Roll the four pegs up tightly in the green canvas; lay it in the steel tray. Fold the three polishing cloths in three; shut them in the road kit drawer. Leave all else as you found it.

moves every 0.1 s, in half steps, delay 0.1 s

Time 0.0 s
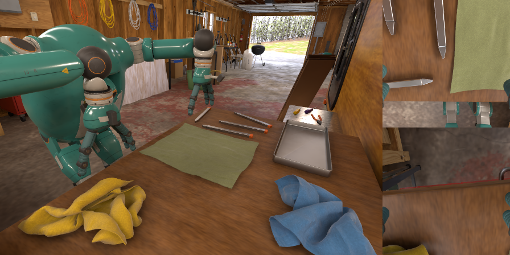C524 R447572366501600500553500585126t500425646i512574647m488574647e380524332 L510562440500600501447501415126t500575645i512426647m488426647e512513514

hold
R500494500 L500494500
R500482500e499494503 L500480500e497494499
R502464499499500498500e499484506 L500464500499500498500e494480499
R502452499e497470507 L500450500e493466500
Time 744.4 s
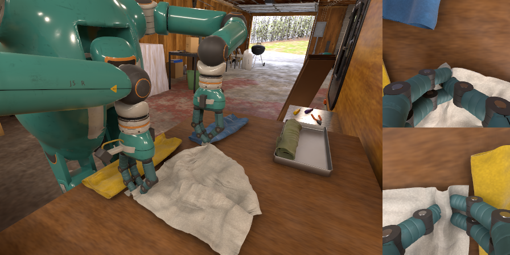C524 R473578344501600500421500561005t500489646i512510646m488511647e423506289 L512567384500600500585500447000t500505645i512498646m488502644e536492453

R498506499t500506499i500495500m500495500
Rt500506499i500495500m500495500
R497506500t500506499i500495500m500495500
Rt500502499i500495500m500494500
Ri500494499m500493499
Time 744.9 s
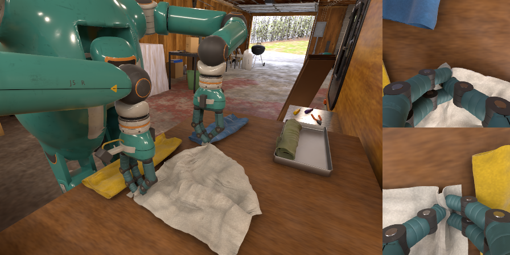C524 R473578344501600500421500561000t500492647i512506647m488506647e423506289 L512566384500600500585500447000t500505645i512498646m488502644e536492453

R498506499t500514494i500491496m500491496
Rt500525487i500484491m500484491
Rt500532479i500478486m500478486
Rt500531480i500478487
hold
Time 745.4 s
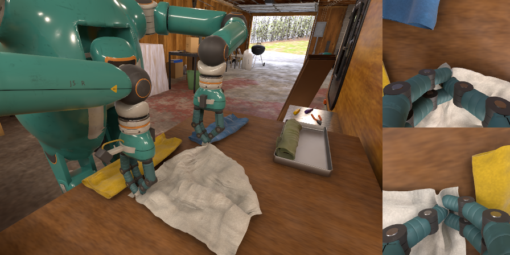C524 R473578343501600500421500561000t500494646i512503646m488504646e423506289 L512566384500600500585500447000t500505645i512498646m488502644e536492453

hold
hold
R503496497
R505490497
R508482494t500529481
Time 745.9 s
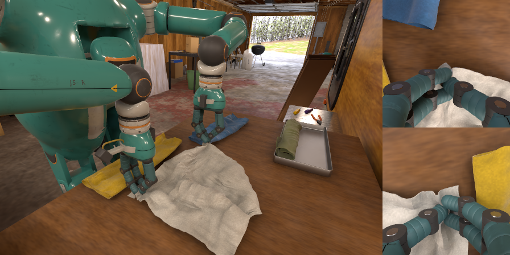C524 R473578343500600500421500561000t500494646i512503646m488504646e423506289 L512566384500600500585500447000t500505645i512498646m488502644e536492453

R511478494
R511480494
R507486495
R505492497
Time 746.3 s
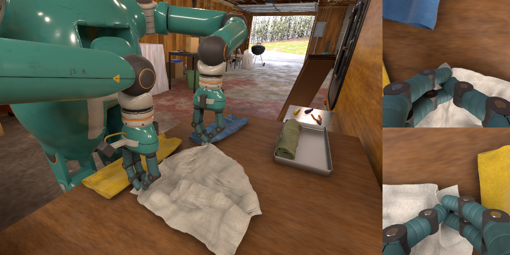C524 R476573342500600500421500562000t500494646i512503646m488504646e423503289 L512566384500600500585500447000t500505645i512498646m488502644e536491453

hold
hold
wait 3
R504486493498500499500 L501492498
R510470485 L504480495498500499500
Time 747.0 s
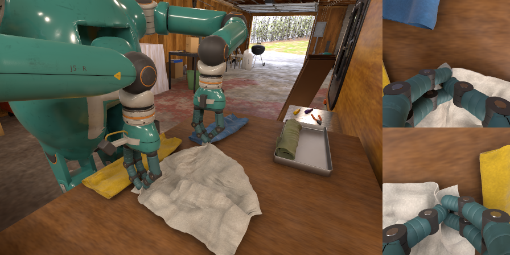C524 R476573342500600500421500562000t500494646i512503646m488504646e424503289 L512566384500600500585500447000t500505645i512498646m488502644e536491453

R518456479497498497500 L509470492497500497500
R522448474497496497500 L512466489498500496500
R526442470495496496500 L515460489498500496500
R528440468497496495500 L516458488497500495500
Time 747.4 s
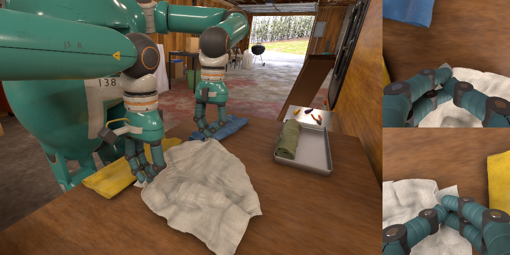C524 R479565338502600499421502561000t500494646i512503646m488504646e423497288 L513562383501600499585498447000t500505645i512498646m488502644e536488453

R526442470497496495500 L517456486497500495500
R526444473495496496500 L519458487497500495500
R526448473494498495500 L522458487495500493500
R528452474494498492500 L524456484495500493500
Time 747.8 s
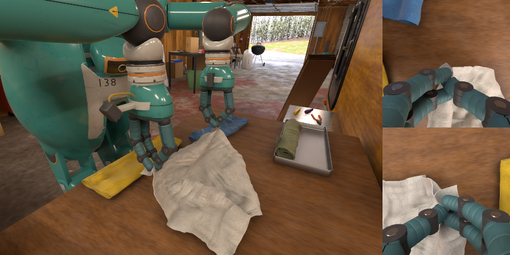C524 R485551331506600496419507558000t500494646i512503646m488504646e423490287 L518551380506600496584493447000t500505645i512498646m488502644e536483453

R528454474494498492500 L524454481495500493500
R529452472494496492500 L527454481497500492500
R529452472494496492500 L528452480495500490500
R529452475494496492500 L528454480494500492500
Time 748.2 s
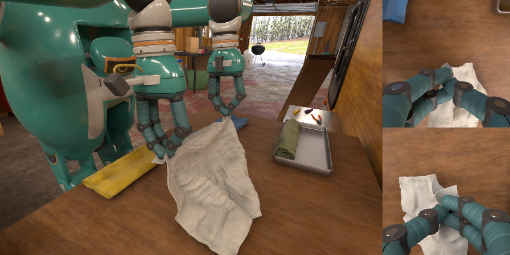C524 R491540325512599491418515555000t500494645i512503646m488504646e423484287 L524541376512599493584486447000t500505645i512498646m488502644e535478452

R529452475494496492500 L530452481495500490500
R531450477495498490500 L530452481495500490500t500476484
R532448475495500490500 L531448479494500489500
R532446475492500491500 L532446478494500489500
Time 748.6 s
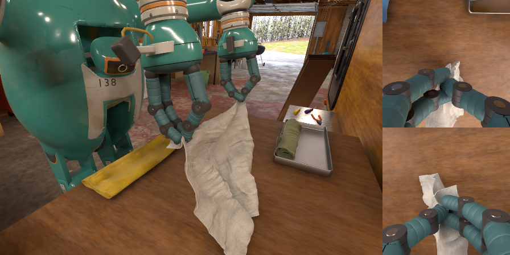C524 R497531320517598488418521553000t500494645i512503646m488504646e424479288 L529532372518598489583479448000t500503644i512497646m488504643e535473451

R535440475492500491500 L535440478494500489500
R537440476494500489500e509468508 L535440478494500489500
R535442478494500489500 L535440478492500491500e491468492
R530448478492500491500 L531446479494500492500
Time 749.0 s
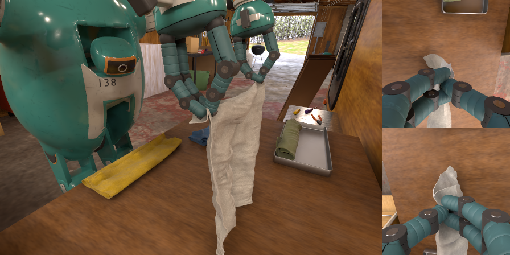C524 R506516314525595483420530551000t500494645i512503646m488504646e426473289 L538518366526595484581469449000t500503644i512497646m488504643e533467449

R524456484494500492500 L524456484497500492500
R518472489497500495500 L518472489497500495500
R509484492 L509484492
L504494498498500499500
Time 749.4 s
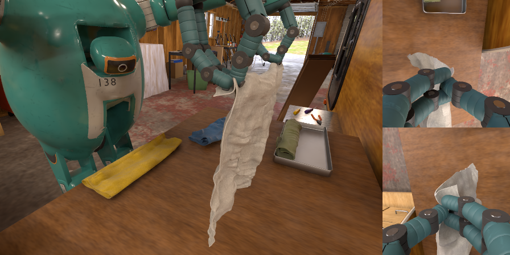C524 R511507310531593480422537550000t500494645i512503646m488504646e427469291 L543508363531593481579464450000t500503644i512497646m488504643e532462448

R500500500 L500500500
hold
hold
hold
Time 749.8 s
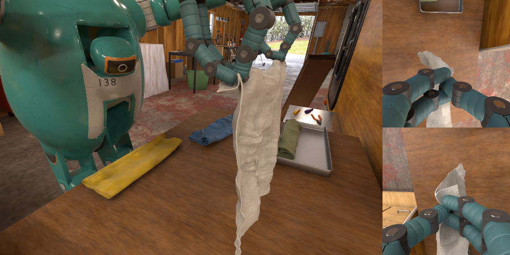C524 R512506310531593479422537550000t500494645i512503646m488504646e428469291 L544507362531593480579463451000t500503644i512497646m488504643e532462448

hold
hold
hold
hold
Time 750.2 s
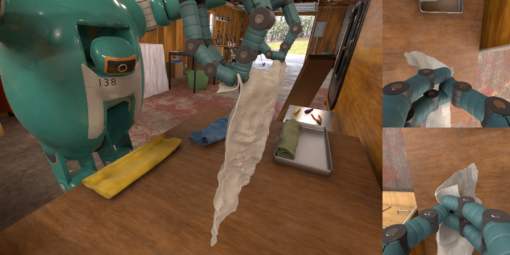C524 R512506310531593479422537550000t500494645i512503646m488504646e427469291 L544507362531593480579463451000t500503644i512497646m488504643e532462448

hold
hold
hold
hold
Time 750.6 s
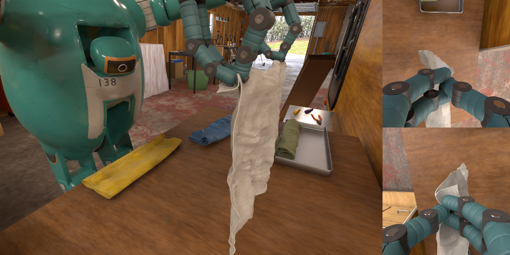C524 R512506310531593479422537550000t500494645i512503646m488504646e427469291 L544508362531593480579463451000t500503644i512497646m488504643e532462448

R504522498 L503522497
R505544497 L505544494
R501554498 L501554498
R493546505 L495546503
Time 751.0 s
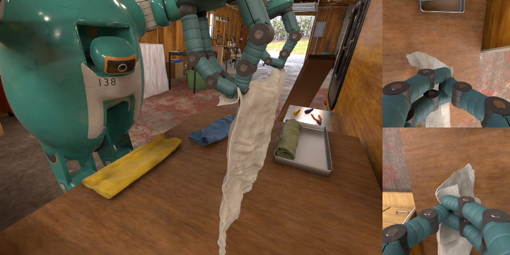C524 R512509310531593479422537550000t500494645i512503646m488504646e428471290 L544511362531593480579463451000t500503644i512497646m488504643e532465447

R477540514 L478540513
R465536522502498501500 L465536522502500501500
R461534524503498503500 L459534525
R461534524503500503500 L463536524502500504500
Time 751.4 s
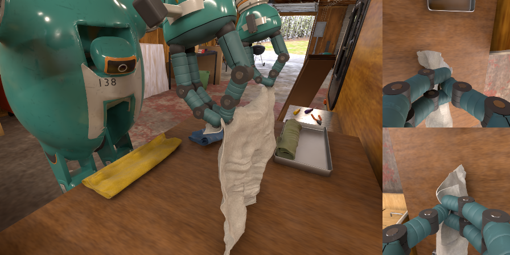C524 R508520312531593480422537550000t500494645i512503646m488504646e425476288 L540522364531593480579463450000t500503644i512497646m488504643e534469449

R463538524502500504500 L465538522503500505500
R468536522503500505500 L468536522503500505500
R466536521503500505500 L468538522503500505500
R466536521503500505500 L467538519503500505500
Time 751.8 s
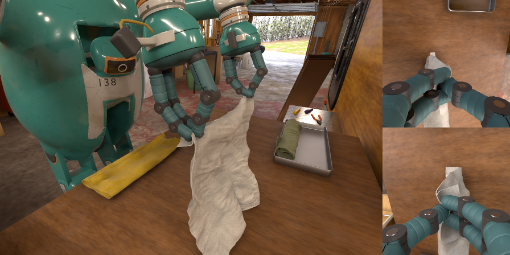C524 R500528317528594481421534550000t500494645i512503646m488504646e421479287 L532530370528594482580467450000t500502643i512497646m488504643e535472452

R467538519505500507500 L467538519503500505500
R469538521505500507500 L467536519505500507500
R468538522505500507500 L468536522505500507500
R468536522505500507500 L468538522505500507500e503512503
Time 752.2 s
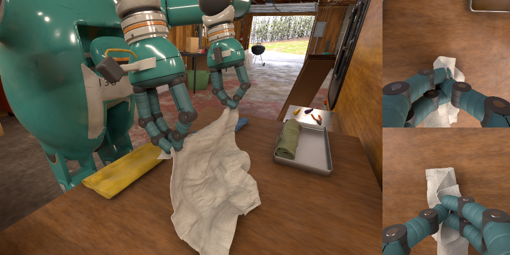C524 R493537322524596484419529551000t500494645i512503646m488504646e419482286 L525538374524596485581471449000t500502643i512497646m488504643e535476453

R466536521505500507500 L469536521505500507500
R466536521505500507500e494510498 L467534519505500507500
R466534521505500507500 L464534519503500508500
R466534521505500507500 L465538522503502508500
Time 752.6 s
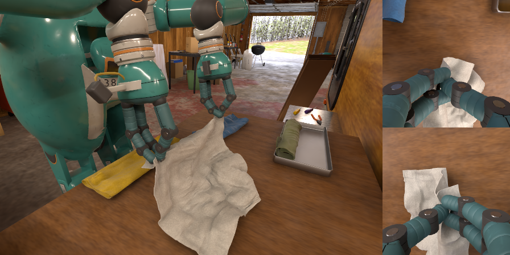C524 R486544326520597487418524552000t500494645i512503646m488504646e417486285 L519545378520597488582476448000t500502643i512497646m488504643e536479453

R466534521505500507500 L468536522505500507500
R466534524505500510500 L466534521506500508500
R466534524505500510500 L466534521506500508500
R465534522506500508500 L465534522506500508500
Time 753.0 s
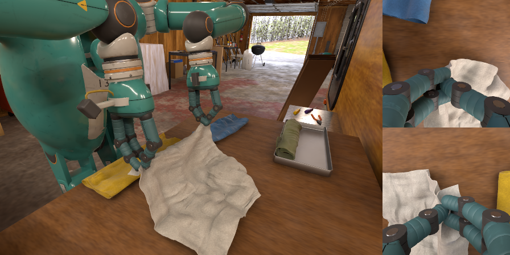C524 R478552331514599491417517553000t500494645i512503646m488504646e416489285 L510554383514599491583484447000t500502643i512497646m488504643e536484454

R463534524506500508500 L463534524505500510500
R463532524505500510500 L462534525505500510500
R459534525506500511500 L459536525506500511500
R456534526506500511500 L456534526506500511500e497520497
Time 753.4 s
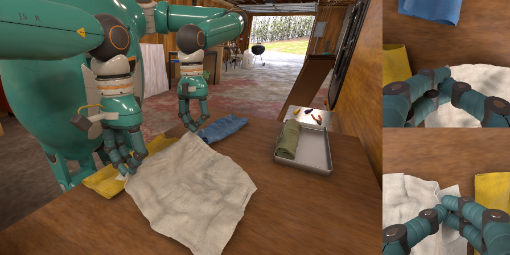C524 R470560337507600495416509554000t500494645i512503646m488504646e415494285 L502561389507600495584491447000t500502643i512497646m488504643e536489454

R461530524506500511500 L462530522508500509500
R471522518506500508500 L471522518505500507500
R484514510 L485514511503500505500i500523487
L496504505
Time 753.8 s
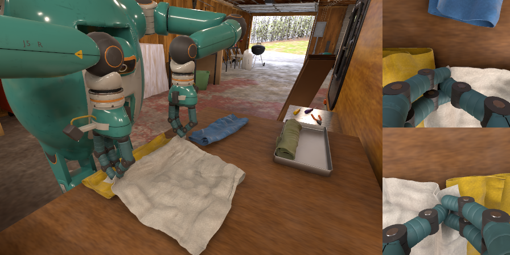C524 R462566341501600499416501554000t500494645i512503646m488504646e414498285 L494567393501600500585499447000t500502643i512497647m488504643e535494453

hold
Lt500482488i500515491
Lm500513493
hold
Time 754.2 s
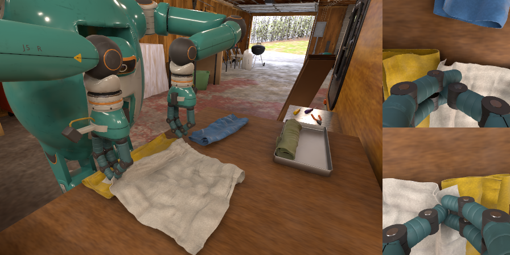C524 R461567342500600500416500554000t500494645i512503646m488504646e414498285 L493568394499600501585501447000t500497641i512508641m488504642e535494453

Lt500509504i500488505m500492504 E510511
Lt500509505 E528532
E545551
E546552
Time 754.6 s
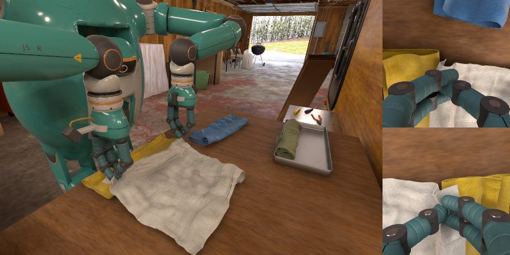C524 R461567342500600500416500554000t500494645i512503646m488504646e414498285 L493568394499600501585501447000t500498642i512504643m488501644e535494453

Lt500508503i500491503 E532536
Lt500509503m500494503
hold
Lt500502500i500496502m500499501
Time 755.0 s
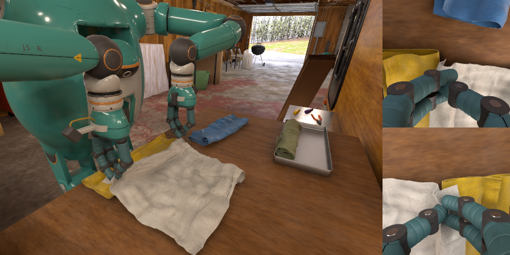C524 R461567342500600500416500554000t500494645i512503646m488504646e414498285 L493568394499600501585501447000t500498642i512504643m488500644e535494453

Lt500497497i500499500m500503498
Lt500497497
Lt500493494i500502498m500505497
Lt500486489i500507495m500510494
L502494499499500498500t500489490i500505496m500508495
L506474495t500500497i500495501m500498500
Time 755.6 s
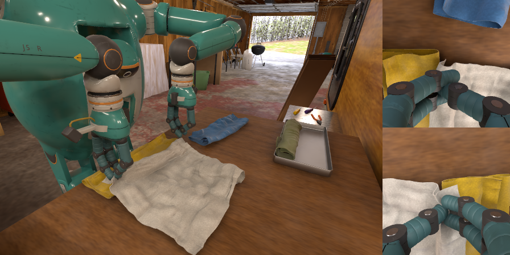C524 R461567342500600500416500554000t500494645i512503646m488504646e414498285 L493568394499600500585501447000t500496639i512506641m488503642e535494453

L516456491499500498500t500512503i500485506m500488505
L527454482t500528505i500470507m500475506
L539462475t500530505i500472507m500475506
L557466466i500472508m500474506
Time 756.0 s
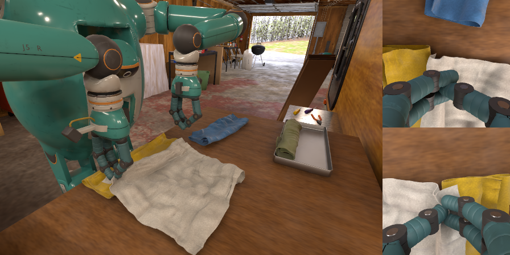C524 R461567342500600500416500554000t500494645i512503646m488504646e414498285 L497560391501600499585499447000t500506640i512498642m488492645e536489454

L568470461t500513502i500484503m500486502
L573474454t500503501m500494501
L573482454t500500501i500497500m500499500
L576488452t500499500
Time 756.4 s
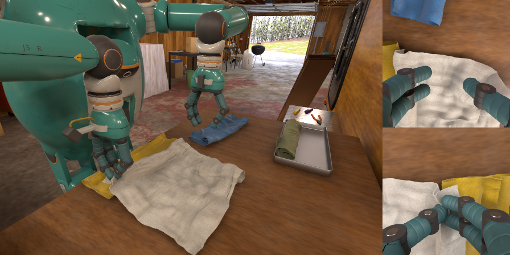C524 R461567342500600500416500554000t500494645i512503646m488504646e414498285 L512554383500600500585500447036t500528644i512475648m488474648e536485453

L578492451t500498500i500501499m500501499
L578494451m500501499
L575496453t500498501m500501499
L561498461m500501500
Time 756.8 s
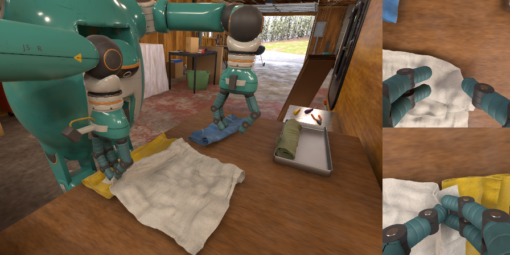C524 R461567342500600500416500554000t500494645i512503646m488504646e414498285 L529552372500600500585500447033t500526644i512476647m488475647e535485447

L544498472m500501500
L522498486i500501500
L508498497
Lt500499500
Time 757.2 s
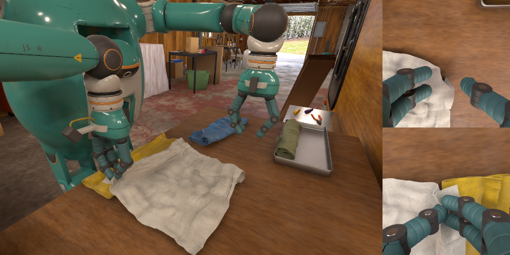C524 R461567342500600500416500554000t500494645i512503646m488504646e414498285 L537551367500600500585500447032t500525645i512476647m488476647e533486441

hold
L498504497t500506500i500494499m500495499
L492508483t500511500i500489499m500490499
L485514471i500490500m500491500
L481520462
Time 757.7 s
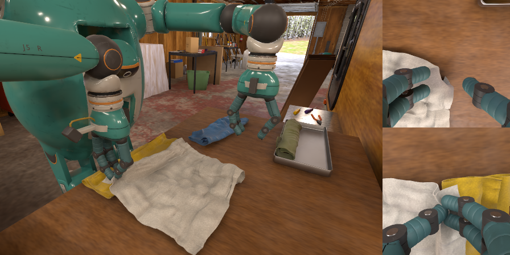C524 R461567342500600500416500554000t500494645i512503646m488504646e414498285 L537552365500600500585500447040t500529645i512472646m488472646e533486439

L480524457
L479526459
L481528465m500499500
L483532471
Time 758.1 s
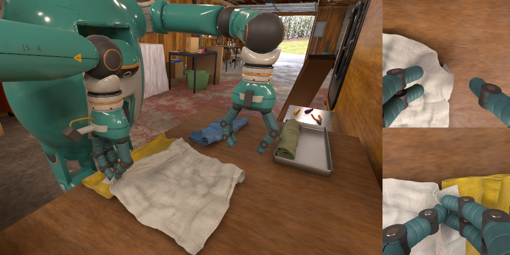C524 R461567342500600500416500554000t500494645i512503646m488504646e414498285 L532557357500600500585500447051t500535645i512466647m488467647e530489431

L483534475
L488534481
L493534488
L496534495
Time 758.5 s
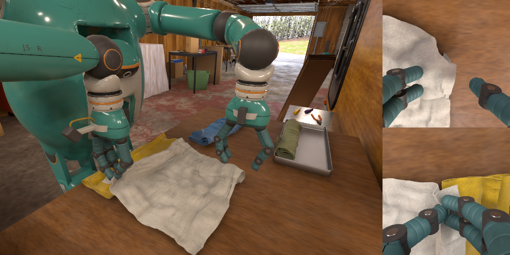C524 R461567342500600500416500554000t500494645i512503646m488504646e414498285 L529564351500600500585500447052t500535645i512466647m488466647e526494425

L497532500
L498526501
L498518501
L500510500
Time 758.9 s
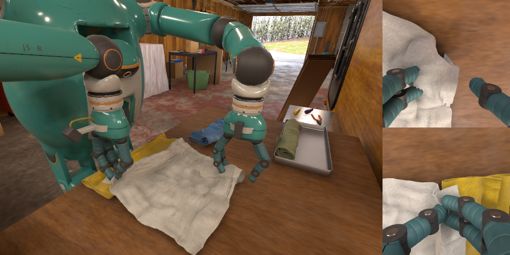C524 R461567342500600500416500554000t500494645i512503646m488504646e414498285 L528571350500600500585499447052t500535645i512466647m488466647e525497423

hold
L500500500
hold
Lt500495500i500505500m500505500
L497500502
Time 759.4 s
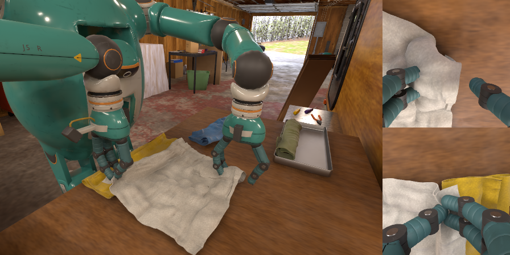C524 R461567342500600500416500554000t500494645i512503646m488504646e414498285 L528572350500600500585499447052t500535645i512466647m488466647e525498423

L495500504t500490500i500510500m500510500
L495500504t500496499i500504499m500504499
L495500504t500499500i500501500m500501500
L494500505t500494500i500507500m500507500
